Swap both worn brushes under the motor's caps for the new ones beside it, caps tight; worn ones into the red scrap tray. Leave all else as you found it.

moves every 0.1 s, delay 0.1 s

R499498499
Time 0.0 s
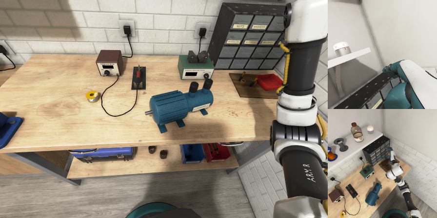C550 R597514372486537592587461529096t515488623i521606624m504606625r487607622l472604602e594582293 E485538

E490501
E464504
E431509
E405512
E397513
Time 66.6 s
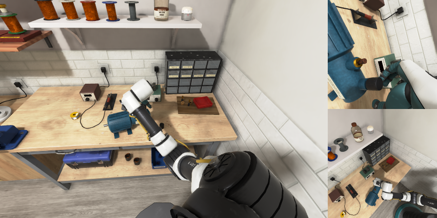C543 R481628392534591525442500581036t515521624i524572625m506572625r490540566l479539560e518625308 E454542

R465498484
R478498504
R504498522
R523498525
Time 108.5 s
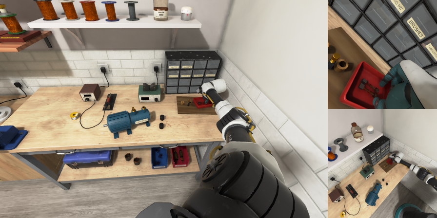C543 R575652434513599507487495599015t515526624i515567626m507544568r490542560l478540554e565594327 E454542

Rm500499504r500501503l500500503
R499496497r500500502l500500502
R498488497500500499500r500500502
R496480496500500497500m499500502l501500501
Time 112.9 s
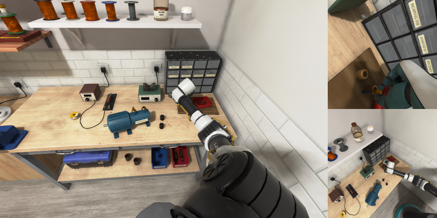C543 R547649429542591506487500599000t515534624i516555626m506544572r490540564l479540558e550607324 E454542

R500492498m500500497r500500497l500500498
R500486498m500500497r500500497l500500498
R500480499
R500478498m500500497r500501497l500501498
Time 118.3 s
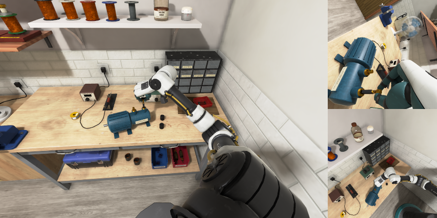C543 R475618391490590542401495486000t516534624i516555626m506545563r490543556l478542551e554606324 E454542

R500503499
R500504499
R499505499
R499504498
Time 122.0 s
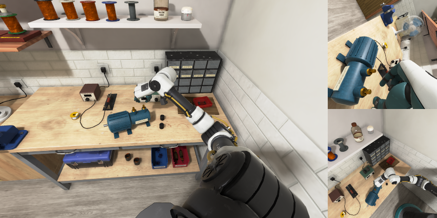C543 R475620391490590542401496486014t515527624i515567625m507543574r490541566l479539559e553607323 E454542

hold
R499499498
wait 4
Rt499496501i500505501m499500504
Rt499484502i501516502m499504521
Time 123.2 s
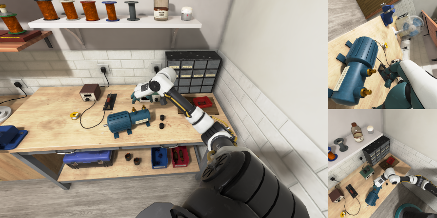C543 R475621390490590542401496486081t515495625i521600626m503581624r490541566l479539559e553608323 E454542

Rt500496499m503518500
hold
Ri501501500
hold
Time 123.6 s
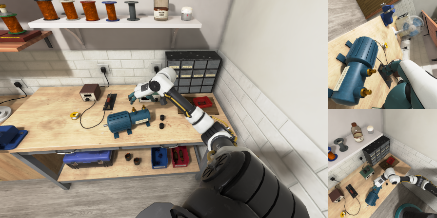C543 R475621390490590542401496486096t515488623i524606624m507606626r490541566l479539559e553608323 E454542

R501495499t500509502i500485502m500491500
R505487501t500511502i500483502m500488500
R513484503500501500500t500514501i500486501m500489500
R525493507499502499500t500510500i500489500m500489500
R533509509499503498500t500508499i500489499m500489499
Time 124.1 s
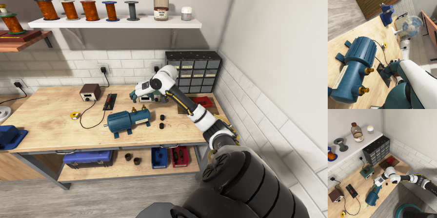C543 R477617391490590542401496486078t515500625i524590626m507595626r490541566l479539559e556605324 E454542

R537525510499504498500t500509499i500490499m500489499
R536534509500504498500t500510500i500490500m500488500
R534539508500504499500t500511500i500496500m500488500
R530540507501503499500t500510500i500496500m500495500
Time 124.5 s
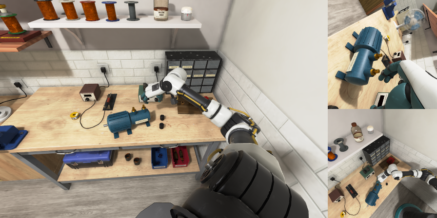C543 R489625395494591541400498491052t515512624i524576625m507581625r490541566l479539559e570595323 E454542

R525541505501503499500t500503500m500496500
R518539503t500503500
R511536501500501499500i500499500
R505529500
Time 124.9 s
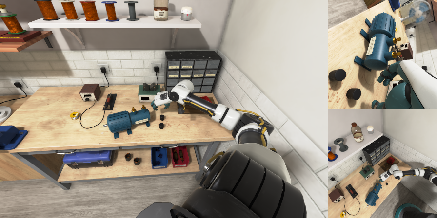C543 R500641398497591542400499494038t515519624i524573625m506573625r490541566l479539559e576593320 E454542

R501522499t500503499i500499500m500498499
R500514499t500501500i500500501m499500500
Rm500501500
Rt500499500
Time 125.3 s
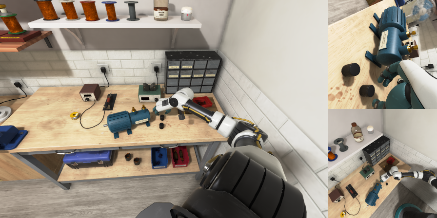C543 R501651398497591542400499494034t515523624i524572625m506571625r490541566l479539559e573600317 E454542

R499498499
Ri500500499
R499499499
R500504498
R500511498
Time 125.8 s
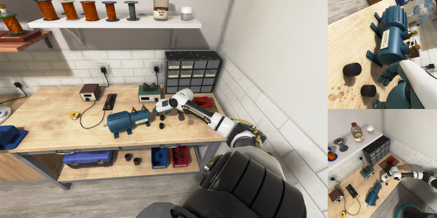C543 R501651398497591542400500495036t515522624i524572625m506573625r490541566l479539559e573601317 E454542

R499516498
R499515498
R499510498
hold
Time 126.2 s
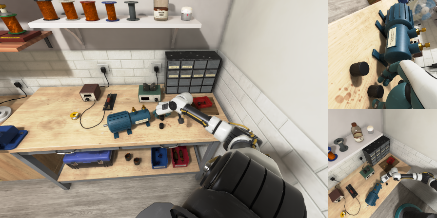C543 R501657398497591542400500494036t515522624i524572625m506573625r490541566l479539559e571605315 E454542

hold
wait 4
R500498500
hold
hold
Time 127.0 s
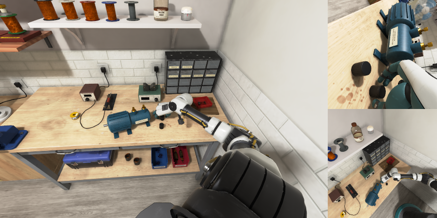C543 R501658398497591542400500495036t515522624i524572625m506573625r490541566l479539559e570606315 E454542

hold
R500500498t500504500i500496500m500495500
R500501498
Rt500504500i500496500m500495500
Rt500503500i500496500m500495500
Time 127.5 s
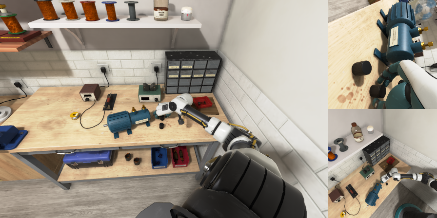C543 R501658398497591542400500495030t515524624i524569625m506569625r490541566l479539559e570606315 E454542

Rt500503500i500496500m500495500
Rt500503500i500496500m500495500
Rt500499500i500499500m499500500
Rt500506499i499499500m500498499
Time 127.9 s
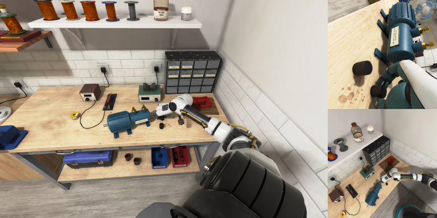C543 R501659398497591542400500495023t515526624i524565625m506564625r490541566l479539559e570606315 E454542

Rt501514497i499496499m500495498r500500497l501501498
R499498499t502519495i499493498m500492497
R499494499t502516495i499492497m500491496r500500497l501500497
R499489499t501517495i499490497m499490496r500500497l500500498
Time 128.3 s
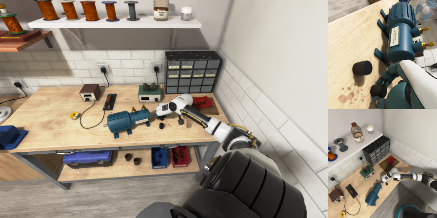C543 R501658398497591542400500495021t515529624i524565625m506564625r490541563l479540558e570606315 E454542

R500483499l500500498
R500481498r500500497l500500498
R499485498l501501498
Rr500501497l501501498
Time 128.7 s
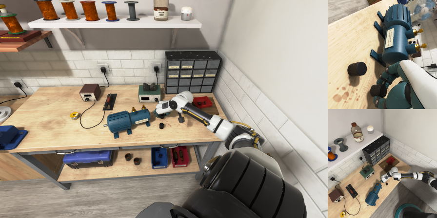C543 R501654398497591542400500494020t515529624i524565625m505562625r490540560l479539555e572602316 E454542

R499497499
Rr500501498l500500498
hold
R500494499
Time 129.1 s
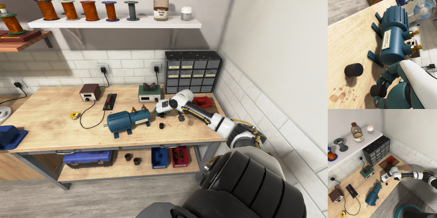C543 R501652398497591542400500495020t515529624i524565625m505562625r490541557l479540552e573601316 E454542

R500485499500499500500m500492498r499501499l500501499
R497474498499497500500
R492464497499495500500
R484460495499494500500
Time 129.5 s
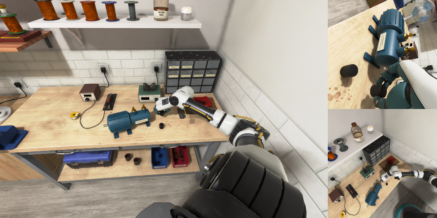C543 R501646397496591541400500492020t515529624i524565625m506563626r490542556l478541551e574598318 E454542

R475459493499493500500
R467462491498493500500
R463463490498493500500
R463466490499493500500
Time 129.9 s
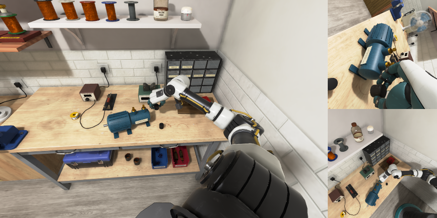C543 R491632395493592539401499484020t515529624i524565625m506563626r490542556l478541551e571596322 E454542

R466469490499494500500
R471474491499494500500
R475479492499495500500
R483488495
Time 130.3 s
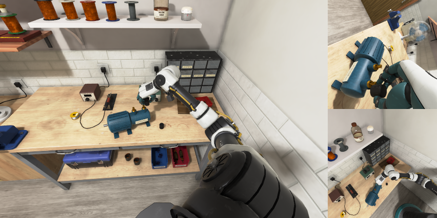C543 R479621392490592537403499475020t515529624i524565625m506563626r490542556l478541551e556603325 E454542

R491500496500498500500
R498506498
R500505498
hold
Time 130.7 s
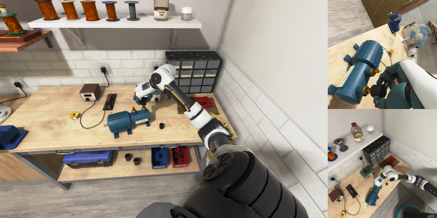C543 R476622391489592537404499473020t515529624i524565625m506563626r490542556l478541551e550606326 E454542

hold
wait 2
R500504498502500501500
R500509498504500502500
R500511498504500502500
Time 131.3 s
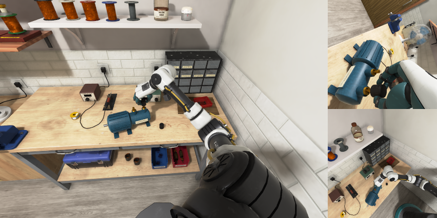C543 R476622391488592537404499473020t515529624i524565625m506563626r490542556l478541551e551606325 E454542

R500508498
R500506498m500491496r500501499
R500504499
R500503499
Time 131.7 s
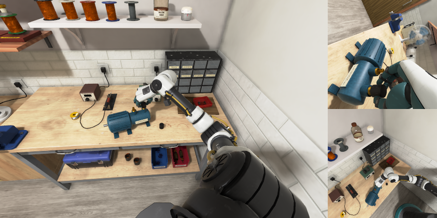C543 R475626391487590540404498473020t515529624i524565625m506563626r490543556l478541551e553608323 E454542

R500502499
R500502498
R500501499500501500500
R500500498500505500500
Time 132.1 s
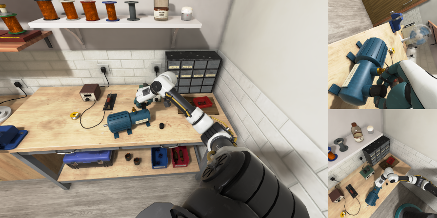C543 R475628391487590540404498473020t515529624i524565625m506563625r490543556l478541551e553608323 E454542

R499500498500511500500
R499500498500519500500
R498500498500528500500t503517495
R497500498500537500500
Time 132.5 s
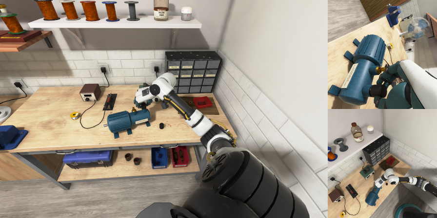C543 R475628391492590542401498485020t514529624i524564625m506563625r490543556l478541551e552610321 E454542

R496500498500544500500
R496500499500547500500
R496500500500548499500
R496500500500546499500
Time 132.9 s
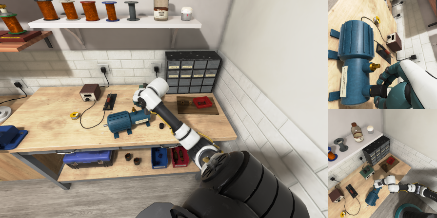C543 R475628391513591540407497536020t514529624i524564625m506563625r490543556l478541551e537622313 E454542

R496499500500541499500
R497498500501531499500
R498495499501517500500
R499494498500507500500t504518495
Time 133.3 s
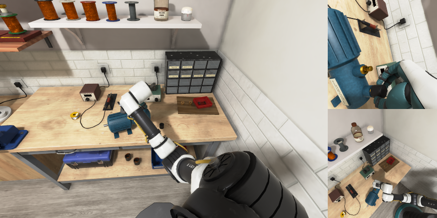C543 R475628391532591528437498578020t514528624i524564625m506562625r490543556l478541551e515626306 E454542

hold
hold
R499495498501500500500
hold
